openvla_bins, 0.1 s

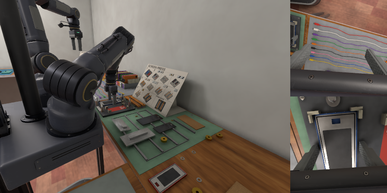R -238 30 985, -4 94 35, 55 31 -77, 81. L -497 -350 1000, -4 94 35, -69 -28 66, 110. Base. Camera 408, 4 -94 -35

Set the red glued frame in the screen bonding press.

128 123 127 128 128 128 188 128 128 128 128 128 128 255 128 128 128
